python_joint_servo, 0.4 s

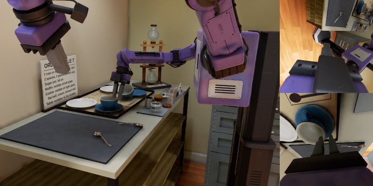R joints 52 61 123 107 -75 -94 -12, 513 -244 96, 15 23 -96, -98 18 -11, 20. L joints 161 46 -5 66 32 -124 10, 457 481 368, -7 -53 -85, -22 -82 53, 0. Torso joints 737. Base. Camera 201 1000 464, 15 -95 -26, -99 -16 2
right.servo_j([0.903, 1.058, 2.147, 1.866, -1.306, -1.639, -0.207])
right.gripper.move(0.020)
left.servo_j([2.804, 0.802, -0.087, 1.152, 0.552, -2.169, 0.179])
left.gripper.move(0.000)
torso.move(0.737)
base.move(0.000, 0.000, 0.000)

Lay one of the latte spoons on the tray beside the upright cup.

right.servo_j([1.017, 0.780, 2.028, 1.871, -1.334, -1.857, -0.129])
left.servo_j([2.805, 0.803, -0.087, 1.155, 0.548, -2.164, 0.176])
torso.move(0.739)
